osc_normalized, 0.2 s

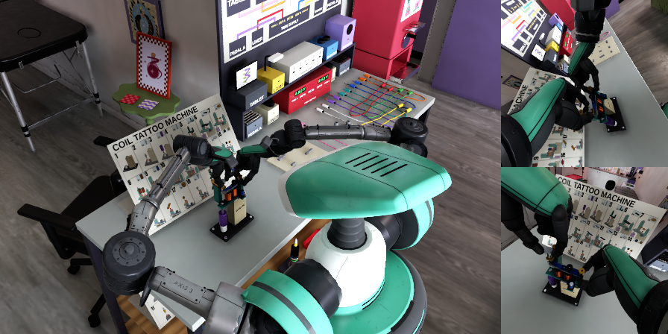R 465 -151 1060, 2 43 -90, 100 2 4, 4, tips 16 34 124, 16 59 126, 6 45 63, -10 43 56, -22 41 51. L 462 -75 1111, 0 -4 -100, -26 96 -4, 6, tips 15 -31 124, 18 -60 126, 7 -45 63, -10 -43 56, -22 -41 51. Base. Camera -223 566 1950, 51 -56 -65, -74 -67 0

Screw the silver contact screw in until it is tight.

[0.000, 0.000, 0.000, 0.000, 0.000, 0.000, 1.00, 0.000, 0.000, 0.000, 0.000, 0.000, 0.000, 0.000, 0.000, 0.000, 0.000, 0.000, 0.000, 0.000, 0.000, 0.000, 0.000, 0.000, 0.000, 0.000, 0.000, 0.000, 0.70, 0.000, 0.023, 0.000, -0.009, -0.040, -0.003, 0.000, 0.009, 0.038, 0.003, 0.012, 0.021, -0.004, -0.002, 0.013, 0.000, 0.000, 0.000]
